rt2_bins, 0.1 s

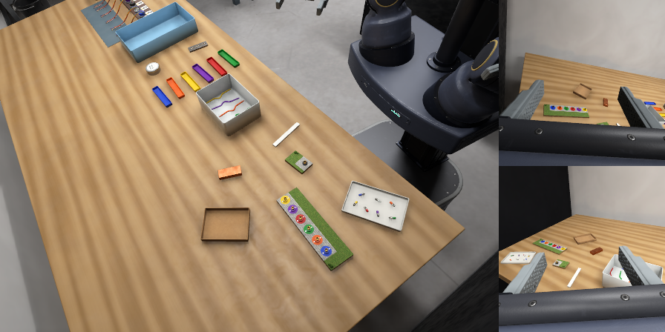R 352 -176 240, 75 65 -12, 66 -75 5, 93. L 300 331 315, 98 -18 -12, -15 -96 25, 96. Camera 738 479 691, -14 -54 -83, -89 43 -13

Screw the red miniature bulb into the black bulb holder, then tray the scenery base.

0 145 133 126 125 130 133 116 145 127 123 135 132 121 125
